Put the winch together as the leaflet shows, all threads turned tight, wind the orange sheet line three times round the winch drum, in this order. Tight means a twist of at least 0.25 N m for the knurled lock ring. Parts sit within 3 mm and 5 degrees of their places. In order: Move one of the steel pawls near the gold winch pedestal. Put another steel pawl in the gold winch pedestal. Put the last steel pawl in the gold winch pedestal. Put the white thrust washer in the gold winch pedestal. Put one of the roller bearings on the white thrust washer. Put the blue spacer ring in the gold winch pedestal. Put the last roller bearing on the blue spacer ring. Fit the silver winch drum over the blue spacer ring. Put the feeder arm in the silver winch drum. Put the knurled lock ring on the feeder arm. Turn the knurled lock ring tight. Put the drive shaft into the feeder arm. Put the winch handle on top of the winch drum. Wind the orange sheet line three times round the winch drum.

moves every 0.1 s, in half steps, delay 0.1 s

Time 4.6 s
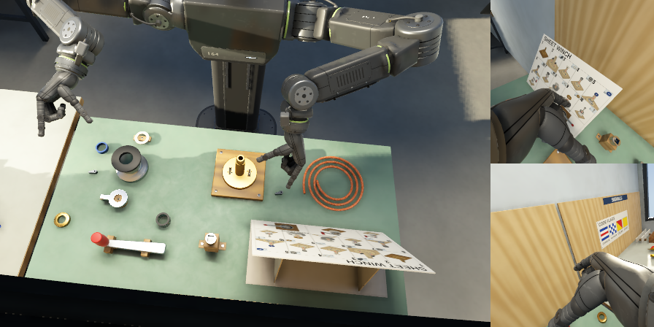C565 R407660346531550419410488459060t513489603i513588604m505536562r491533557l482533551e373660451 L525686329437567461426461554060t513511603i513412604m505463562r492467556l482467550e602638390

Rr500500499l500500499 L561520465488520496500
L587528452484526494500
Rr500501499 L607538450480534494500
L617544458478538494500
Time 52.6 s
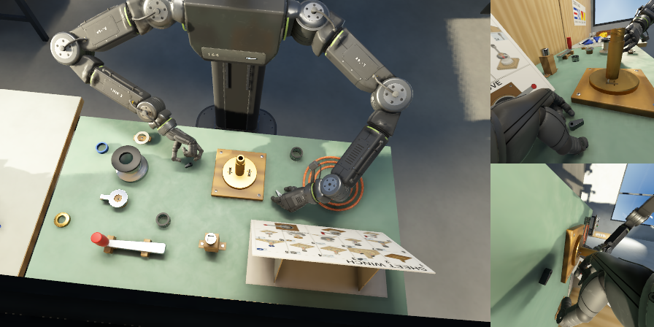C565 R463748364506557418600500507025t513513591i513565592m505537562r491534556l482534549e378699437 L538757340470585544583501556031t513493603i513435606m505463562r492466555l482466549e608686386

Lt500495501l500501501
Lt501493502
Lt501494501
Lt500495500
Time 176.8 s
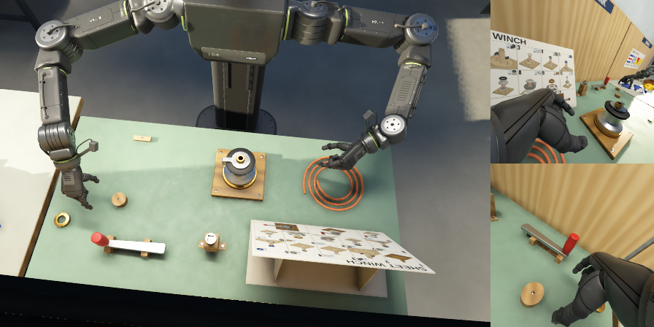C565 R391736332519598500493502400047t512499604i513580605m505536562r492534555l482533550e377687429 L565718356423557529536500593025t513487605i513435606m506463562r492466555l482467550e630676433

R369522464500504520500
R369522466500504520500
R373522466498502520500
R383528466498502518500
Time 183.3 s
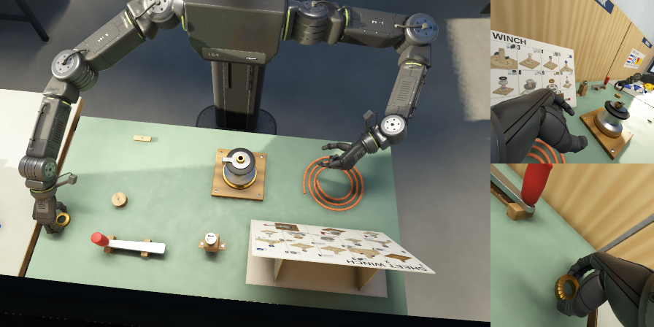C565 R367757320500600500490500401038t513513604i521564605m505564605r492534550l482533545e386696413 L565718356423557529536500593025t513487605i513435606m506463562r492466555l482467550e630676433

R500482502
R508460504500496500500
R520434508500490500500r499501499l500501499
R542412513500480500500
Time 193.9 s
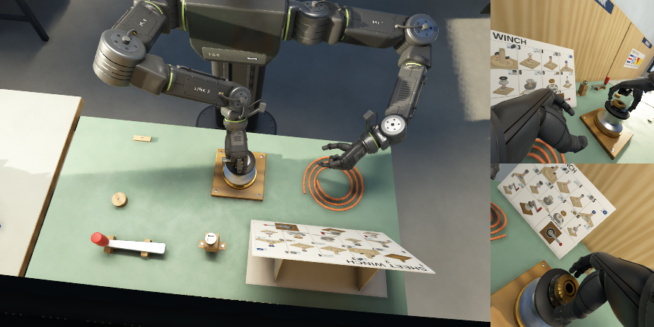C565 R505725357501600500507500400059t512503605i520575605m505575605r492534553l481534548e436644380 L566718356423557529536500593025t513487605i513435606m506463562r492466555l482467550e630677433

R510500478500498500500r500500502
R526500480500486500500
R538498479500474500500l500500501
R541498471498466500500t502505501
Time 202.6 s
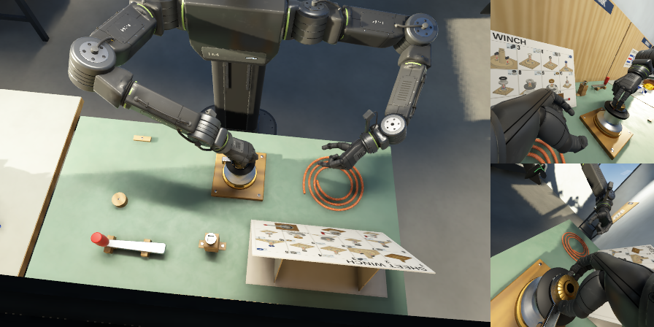C565 R505726358500600501598500481038t510513604i521563605m506565605r491536547l482535542e423644384 L566718356423557529536500593025t513487605i513435606m506463562r492466555l482467550e630676433

Rt509525494
R496498500
R496498498500506500500t512525494
hold
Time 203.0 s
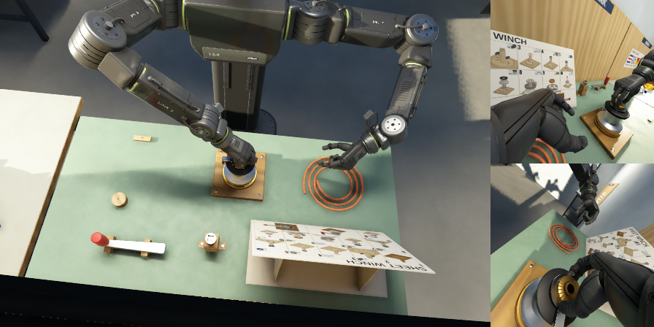C565 R505726358501600501594499467038t509513604i521563605m506565605r491536547l482535542e426638385 L566718356423557529536500593025t513487605i513435606m506463562r492466555l482467550e630676433

hold
hold
R496498498500518502500e536466507
R496500500500532502500t511524494m498488497
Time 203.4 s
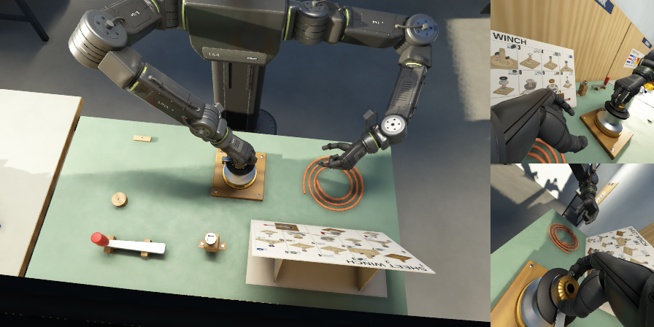C565 R505726358501600501594499467038t511514604i521563605m506565605r491536547l482535542e428637386 L566718356423557529536500593025t513487605i513435606m506463562r492466555l482467550e630676433

R498500500500544500500
R498498498500542500500
R496498494498532498500
hold
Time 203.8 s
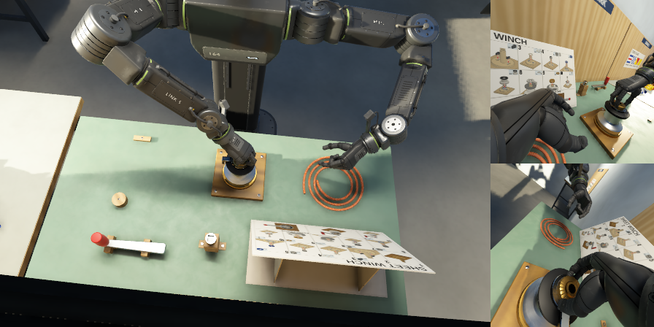C565 R505726359501600501586500449038t512514604i521563605m505566605r491536547l482535542e427637385 L566718356423557529536500593025t513487605i513435606m506463562r492466555l482467550e630676433

hold
Rt511523494m499485496
hold
hold
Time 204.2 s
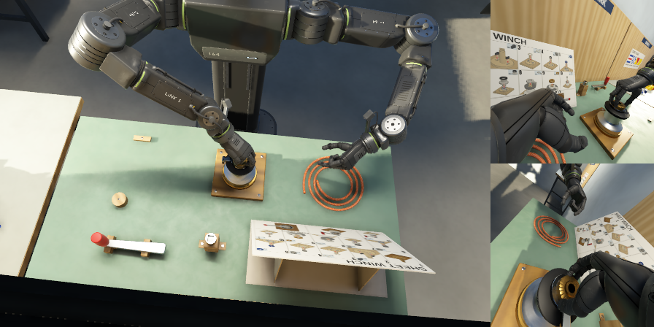C565 R505726359501600501584499446038t512514604i522563605m506567605r491536547l482535542e426638385 L566718356423557529536500593025t513487605i513435606m506463562r492466555l482467550e630676433

Rt507514498i498494499m499491498
Rt501502500i500499500m500498500
Rt500499500i500501500m500501500
Rt500499500i500502500m500502500
Rt500499500i499502500m500502500
R498498500500502500500t500498500i499502500m500503500
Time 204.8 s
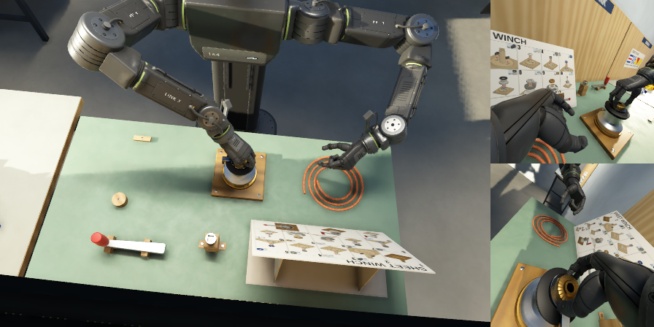C565 R505726358501600500583500444043t512512604i522566605m506568606r491536547l482535542e425639385 L566718356423557529536500593025t513487605i513435606m506463562r492466555l482467550e630676433

Rt500492500i499506500m499507500r500500501l500499502
Rt501491500i499510500m499508500r500499503
Rt501493500i499507500m499505500r501497504l501498505
Rt501497500m500501500r500499505l500499503
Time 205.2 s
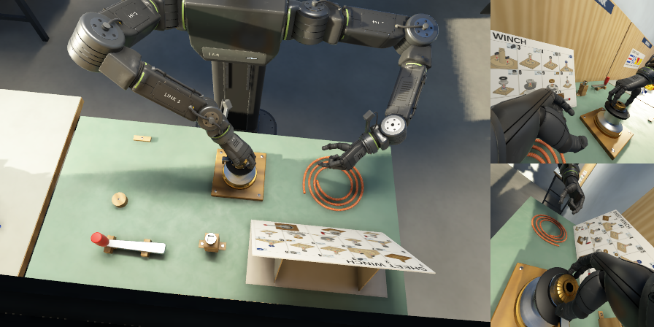C565 R505726358501600501583500444058t512504604i521574605m505576606r491535549l481534544e426639385 L566718356423557529536500593025t513487605i513435606m506463562r492466555l482467550e630676433

hold
Rr500500502l500500501
R496496500t500501500r500500502l501500501
R492488492
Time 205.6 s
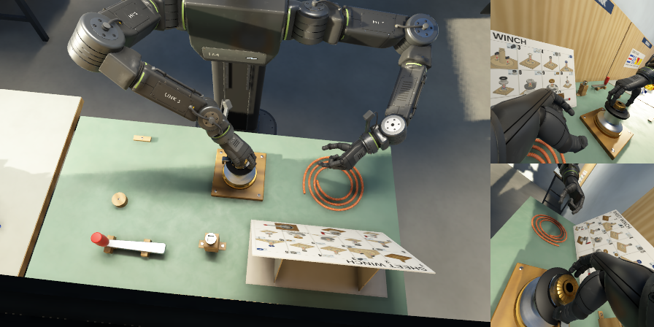C565 R505726358501600501583500444060t513503604i521575605m505576606r492534553l482533547e426639385 L566718356423557529536500593025t513487605i513435606m506463562r492466555l482467550e630676433

R484478482r500500502l500500501e498482512
R475464468l500500501e484484516
R467458453502502498500l500500501e460506513
R457462433508508490500l500500501e438538507
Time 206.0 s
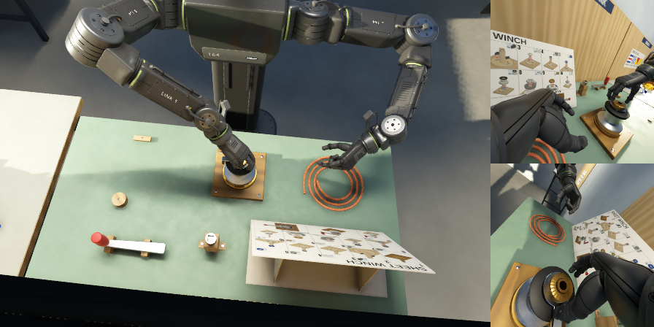C565 R503722354501600501583500444059t513503604i520575605m505576606r492534555l482533548e423636387 L566718356423557529536500593025t513487605i513435606m506463562r492466555l482467550e630676433

R448476417514516484500l500500501e428570499
R442490405520522476500e430592495
R438500401522524474500e442600493
R438506399523526472500l501500501e456602493
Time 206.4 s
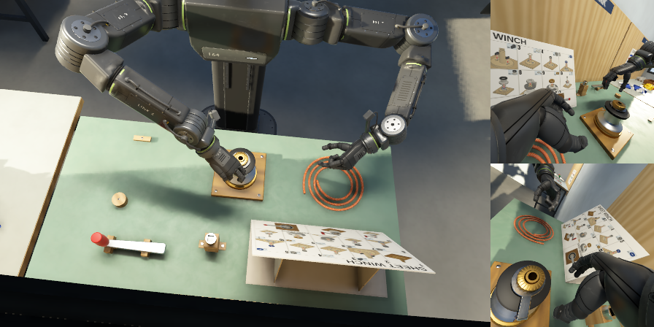C565 R495718340510599508577497437059t513503604i520575605m505576606r492534555l482533549e412649387 L566718356423557529536500593025t513487605i513435606m506463562r492466555l482467550e630676433

R438508399523528470500e472598491
R440510399523528470500e486592490
R440510399523528470500e502586486
R438512399523528470500e514578486
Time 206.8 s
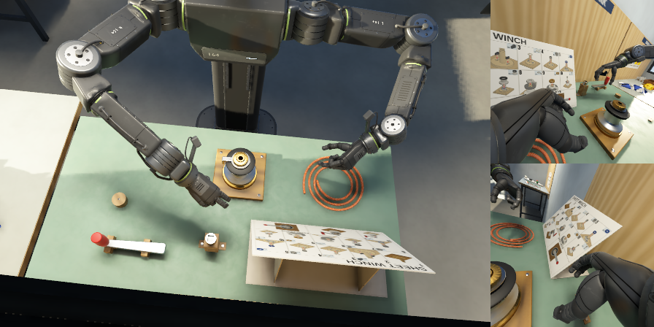C565 R486719324528594519566495425059t513503604i520575605m505576606r492534555l482533550e408665385 L566718356423557529536500593025t513487605i513435606m506463562r492466555l482467550e630676433

R440510399523530470500
R440510399523530470500
R444514401523530472500
R454522407521528472500
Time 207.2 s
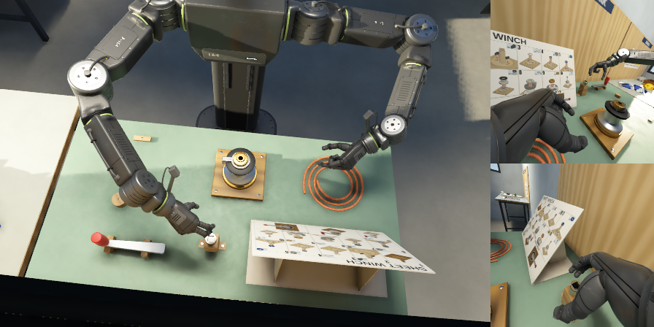C565 R477721307548584526552497415059t513503604i520575605m505576606r492534555l482533550e415676382 L566718356423557529536500593025t513487605i513435606m506463562r492466555l482467550e630677433

R471532427518524476500
R491538460512516484500
R508536488
R512526502
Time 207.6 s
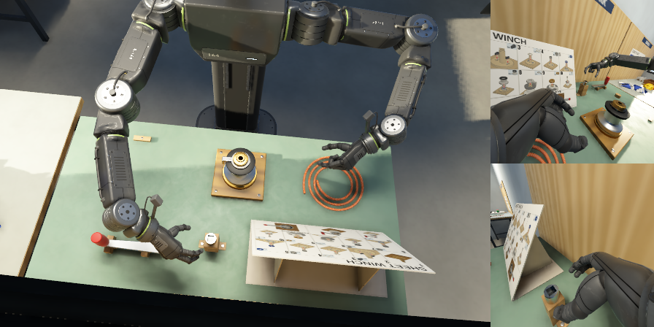C565 R472726295561574527541499409059t513503604i520575605m505576606r492534555l482533550e428684377 L566718356423557529536500593025t513487605i513435606m506463562r492466555l482467550e630677433

R508514506
hold
R502500504
hold
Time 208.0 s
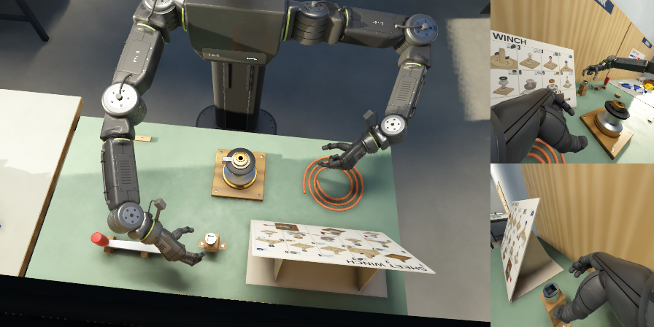C565 R474728296562574527541500409059t513503604i520575605m505576606r492534555l482533550e428685377 L566718356423557529536500593025t513487605i513435606m506463562r492466555l482467550e630677433

hold
hold
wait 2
R500498506
hold
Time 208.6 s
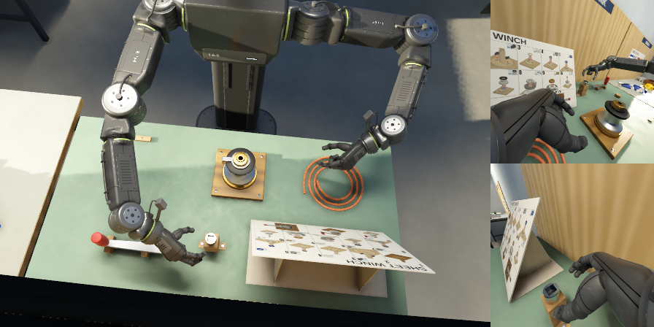C565 R474728295561574527541500409059t513503604i520575605m505576606r492534555l482533550e428685377 L566718356423557529536500593025t513487605i513435606m506463562r492466555l482467550e630677433

hold
R498498504
hold
hold
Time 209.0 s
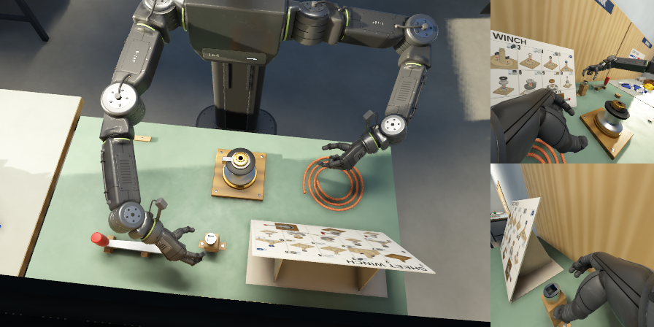C565 R474728296561574527541500409059t513503604i520575605m505576606r492534555l482533550e428685377 L566718356423557529536500593025t513487605i513435606m506463562r492466555l482467550e630677433

R512508510t500505500i499495500m500496500
R524520514m500495500
R536532519502500500500t500505500i500495500m500495500
R540538521i500498500m500499499
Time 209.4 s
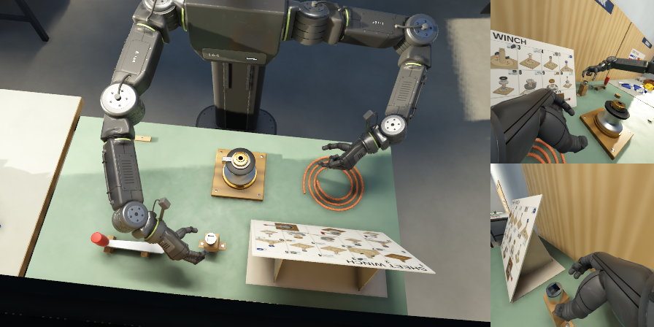C565 R477731297561574527541500409050t513508604i520570605m505571606r492534555l482533550e427686378 L566718356423557529536500593025t513487605i513435606m506463562r492466555l482467550e630677433

R536534521t500508500i500496500m500497499r500500499l500500499
R526528518t500501500i500499500m500499500r500500501l500499500
R516514512r500500501
hold
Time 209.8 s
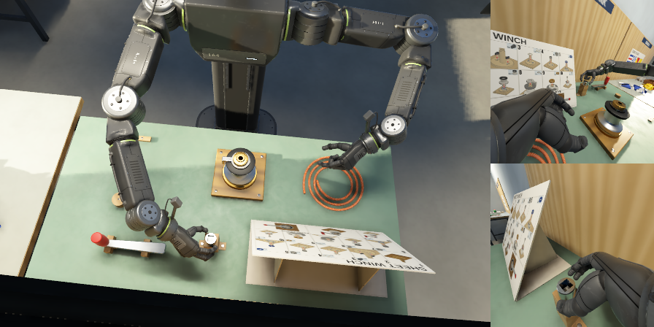C565 R483736299561574528541500409045t513511605i520568605m505570605r492534556l482532550e427689378 L566718356423557529536500593025t513487605i513435606m506463562r492466555l482467550e630677433

Ri500501500
Rr500500499l500501500
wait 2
Rt500506500i500494500m500494500
Rt500511500i500489500m500489500
Rt500512500i500488500m500488500
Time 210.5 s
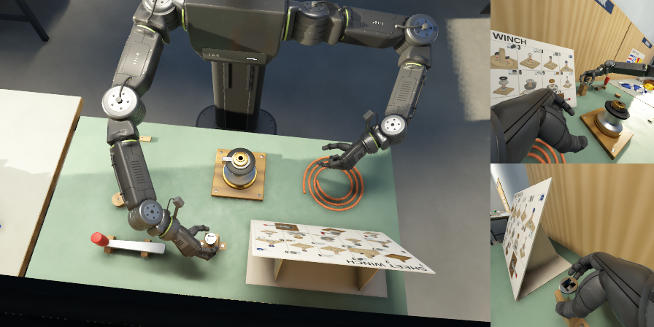C565 R483736299561574528541500409041t513512605i520566605m505567606r492534555l482533550e427689378 L566718356423557529536500593025t513487605i513435606m506463562r492466555l482467550e630677433

Rt500511500i500488500m500487500
Ri500497500m500499500
Rt500503499m500498498
Rt501509497i499498498m500497497r500500498l500500498
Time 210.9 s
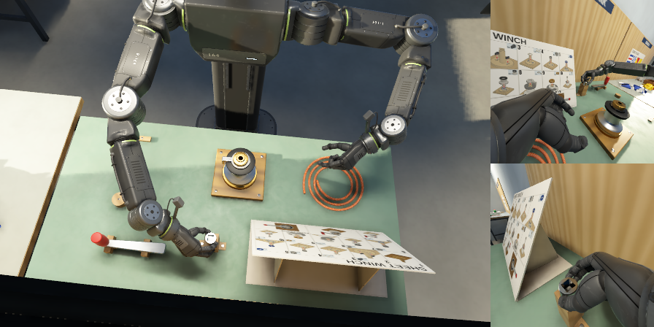C565 R483736299561574528541500409027t513519605i520558606m505559606r492534555l482533550e427689378 L566718356423557529536500593025t513487605i513435606m506463562r492466555l482467550e630677433

Rt501512496i499495498m500494497
Rt501511497r500500497l501500498
Rt501512497i499494499m500493498l501500498
Rr500500498
Rr500500498l500500498
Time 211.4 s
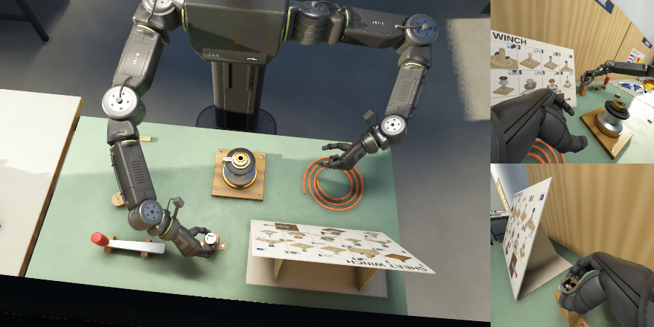C565 R483736299561574528541500409026t513520604i520557605m506559605r492533551l482533547e427689378 L566718356423557529536500593025t513487605i513435606m506463562r492466555l482467550e630677433

hold
Rr500500498l500500498
R498492504
R498482504r500500498l500501498
R498466502
R498448502
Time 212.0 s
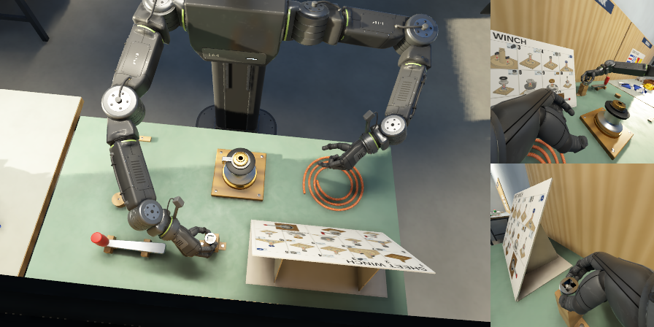C565 R483735300561574528541500409026t513520604i520557605m506559605r492533549l482534544e426688379 L566718356423557529536500593025t513487605i513435606m506463562r492466555l482467550e630677433

R496432502r500501499l500501499
R498426504
R498422504
R498424504
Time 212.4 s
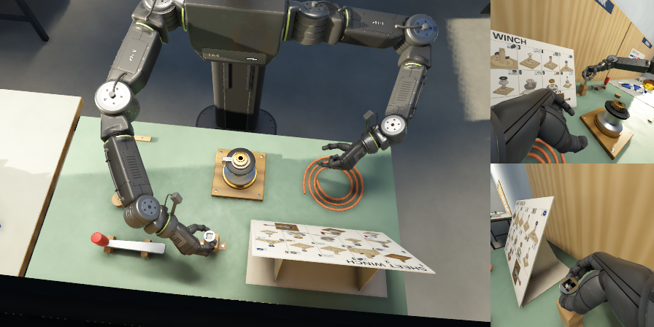C565 R483725299561574527541500409026t513520604i520557605m506559605r492534548l482535543e423682379 L566718356423557529536500593025t513487605i513435606m506463562r492466555l482467550e630677433

R504426518t500512498m499494499r499501499
R515432544e452450519
R523442576e433444527
R532450601500500500500
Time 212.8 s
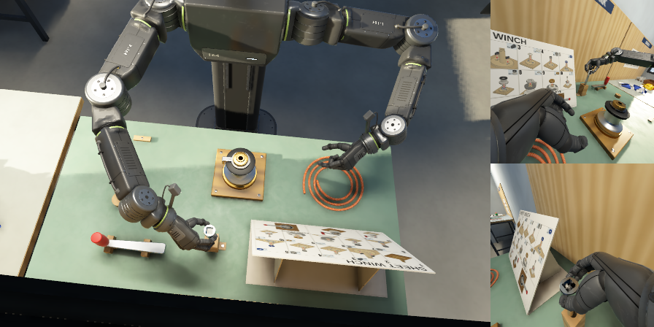C565 R485714303561574527540500409026t512520605i520557605m505559606r491535547l482535543e416674381 L566718356423557529536500593025t513487605i513435606m506463562r492466555l482467550e630676433

R538458617
R542460625
R544462627e455430539
R544460627e469420537
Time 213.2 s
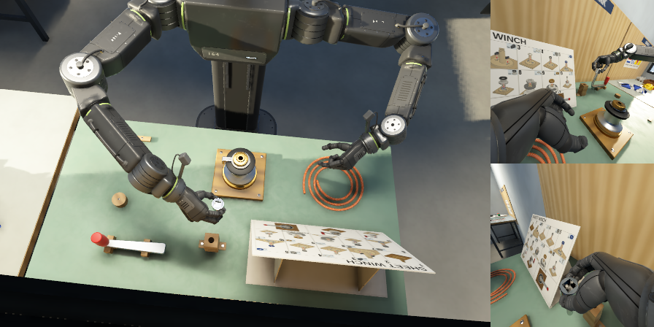C565 R491707321561575526540500408026t512520605i520557605m505559606r491535547l482535543e405664388 L566718356423557529536500593025t513487605i513435606m506463562r492466555l482467550e630676433

R542462627e481412536
R542460627e493402536
R542464625
R542466621
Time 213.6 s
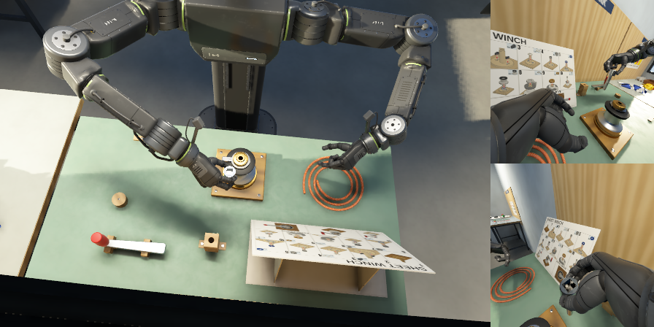C565 R498701341561574526540500408026t512520605i520557605m505559606r491535547l482535543e403647394 L566718356423557529536500593025t513487605i513435606m506463562r492466555l482467550e630676433

R536482601
R523502570
R511518540
R502520518
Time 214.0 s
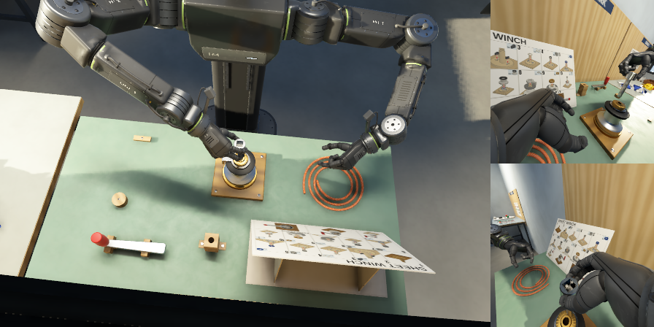C565 R504698356562574527540500408026t512520605i520557605m505559606r491535547l482535543e411631398 L566718356423557529536500593025t513487605i513435606m506463562r492466555l482467550e630676433

R498512510500498500500
R498506506
hold
hold
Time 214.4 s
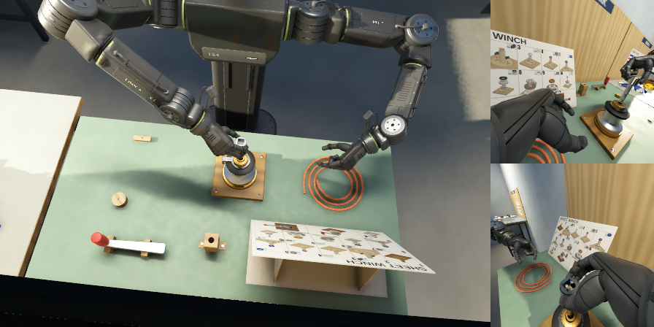C565 R504701357561574528541500409026t512520605i520557605m505559606r491535547l482535543e413630398 L566718356423557529536500593025t513487605i513435606m506463562r492466555l482467550e630676433

hold
hold
R498498502
R498498502498498502500t502512497m500493498r500501500
R500498504498496506500
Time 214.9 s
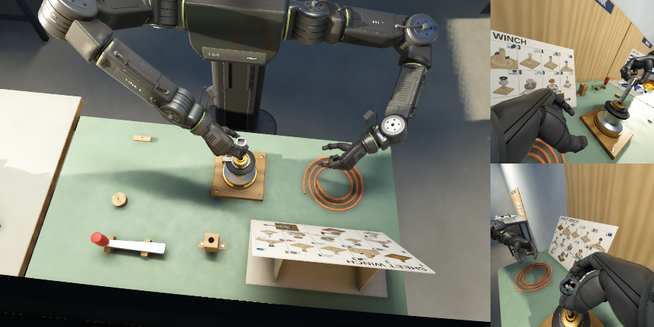C565 R504701357561574528541500409026t512520605i520557605m505559606r491535547l482535543e412630398 L566718356423557529536500593025t513487605i513435606m506463562r492466555l482467550e630676433

R502502504496496508500
R502508504496496506500
R502512502
R500516502
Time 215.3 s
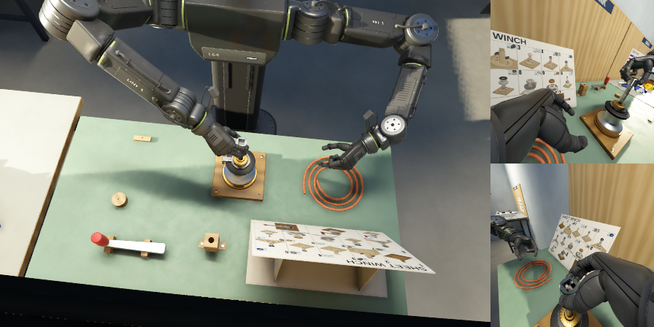C565 R505702358558577528543500410025t513520605i520557605m505559606r491536547l482535543e414629397 L566718356423557529536500593025t513487605i513435606m506463562r492466555l482467550e630676433

R498522502
R498528504
R498536504
R498540502500500502500
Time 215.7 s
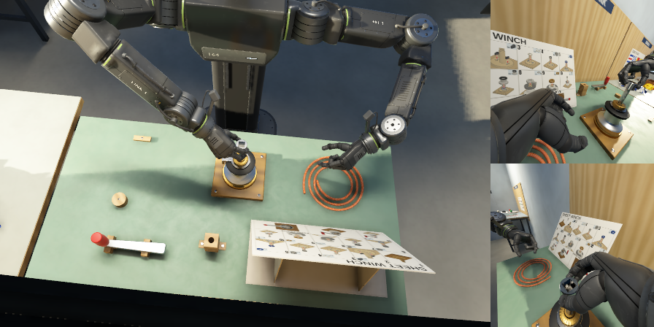C565 R505706358558577528543500410025t513520605i520557605m505559606r491536547l482535543e420627396 L566718356423557529536500593025t513487605i513435606m506463562r492466555l482467550e630676433

R498544502e540502479
R498546502e532512477
R498546502e522520476
R498546504e512528474
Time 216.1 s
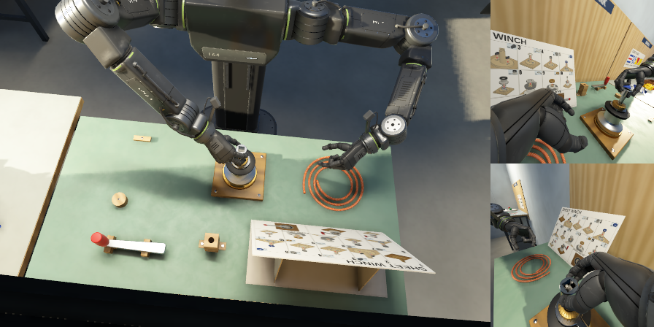C565 R505714357557577528544501410025t513520605i520557605m505559606r491536547l482535543e425628392 L566718356423557529536500593025t513487605i513435606m506463562r492466555l482467550e630676433

R498542504e504532476
R498534504e502528480
R498522502
R498512502
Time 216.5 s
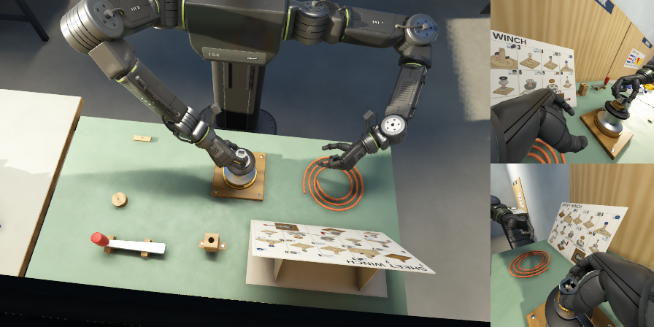C565 R505720358557577528544501410025t513520605i520557605m505559606r491536547l482535543e426632389 L566718356423557529536500593025t513487605i513435606m506463562r492466555l482467550e630676433

hold
hold
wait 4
R498498502t500512497
hold
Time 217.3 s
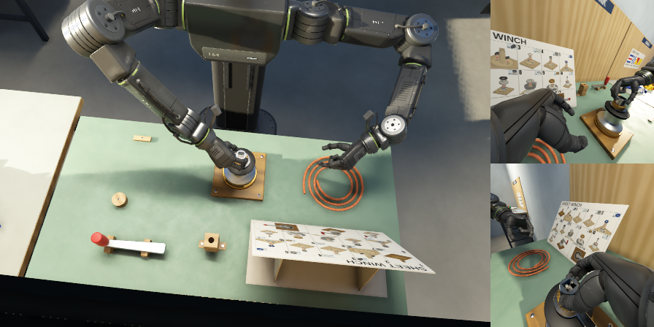C565 R505721357557577528543501410025t513520605i520557605m505559606r491536547l482535543e426632389 L566718356423557529536500593025t513487605i513435606m506463562r492466555l482467550e630676433

hold
Rt500506499i500497500m500497499
Rt501500500i500501500m500499500
Rt501499500m500501500
